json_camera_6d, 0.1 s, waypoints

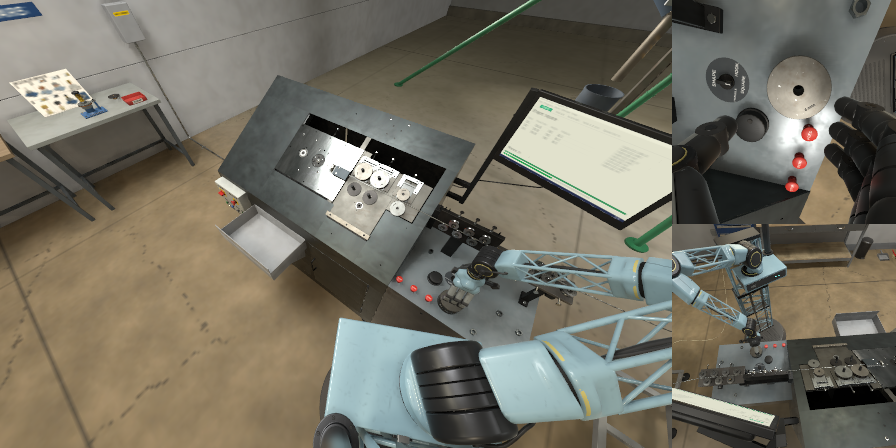R 526 279 983, 5 55 84, -48 74 -46, 104, tips 0 -65 176, 30 63 178, 0 62 178, -30 62 178. Base. Camera 1940, 0 -61 -79
{"arm": {"position": [0.526, 0.279, 0.983], "rotation": [0.874, 0.382, -0.301, -0.483, 0.745, -0.460], "gripper": 0.104, "thumb": [0.000, -0.065, 0.176], "index": [0.030, 0.063, 0.178], "middle": [0.000, 0.062, 0.178], "ring": [-0.030, 0.062, 0.178]}, "base": [0.000, 0.000, 0.000]}

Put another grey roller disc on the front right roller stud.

{"arm": {"position": [0.536, 0.301, 0.979], "rotation": [0.808, 0.467, -0.358, -0.588, 0.661, -0.466], "gripper": 0.104, "thumb": [0.000, -0.065, 0.176], "index": [0.030, 0.063, 0.178], "middle": [0.000, 0.063, 0.178], "ring": [-0.030, 0.063, 0.178]}, "base": [0.000, 0.000, 0.000]}
